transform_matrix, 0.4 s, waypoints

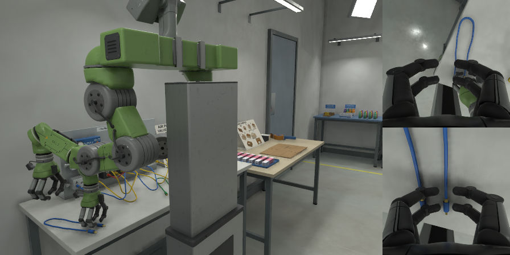R 383 128 9, -1 0 -100, 42 -91 0, 22, tips 19 -19 131, 18 19 131, -18 19 131, -18 -19 131. L 459 264 154, 0 0 -100, 39 -92 0, 26, tips 18 21 130, 18 -21 130, -18 -21 130, -18 21 130. Base. Camera -598 631 578, 64 -75 -16, -76 -65 -2
right matrix: 0.910 0.415 -0.007 0.383 0.415 -0.910 -0.005 0.128 -0.008 0.001 -1.000 0.009; gripper: 0.022; thumb: 0.019 -0.019 0.131; index: 0.018 0.019 0.131; middle: -0.018 0.019 0.131; ring: -0.018 -0.019 0.131
left matrix: 0.921 0.390 0.000 0.459 0.390 -0.921 -0.004 0.264 -0.001 0.003 -1.000 0.154; gripper: 0.026; thumb: 0.018 0.021 0.130; index: 0.018 -0.021 0.130; middle: -0.018 -0.021 0.130; ring: -0.018 0.021 0.130
base: 0.000 0.000 0.000

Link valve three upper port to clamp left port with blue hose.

right matrix: 0.915 0.403 0.004 0.383 0.403 -0.915 -0.006 0.128 0.001 0.007 -1.000 0.000; gripper: 0.021; index: 0.018 0.017 0.131; middle: -0.018 0.017 0.131; ring: -0.018 -0.017 0.131
left matrix: 0.923 0.386 0.000 0.459 0.386 -0.923 -0.002 0.264 -0.001 0.002 -1.000 0.154
